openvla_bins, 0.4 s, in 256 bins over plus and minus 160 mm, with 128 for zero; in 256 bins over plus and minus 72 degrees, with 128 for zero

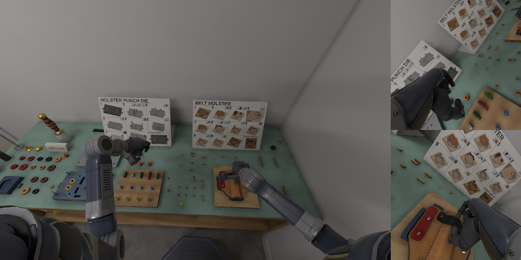R 205 237 762, 2 65 76, 3 -76 65, 11, tips 17 29 107, 18 64 108, 6 45 65, -10 42 58, -22 41 53. L -248 123 688, 0 67 75, -46 66 -59, 21, tips 17 -22 107, 17 -71 108, 7 -44 75, -10 -40 66, -21 -39 59. Base. Head 3 48. Camera 768, 0 -67 -74

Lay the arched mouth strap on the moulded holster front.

128 128 128 128 128 128 36 128 124 129 127 134 129 128 128 128 128 128 128 128 128 128 128 128 128 128 128 128 54 128 128 128 128 128 128 128 128 128 128 128 128 128 128 128 128 128 128 128 128
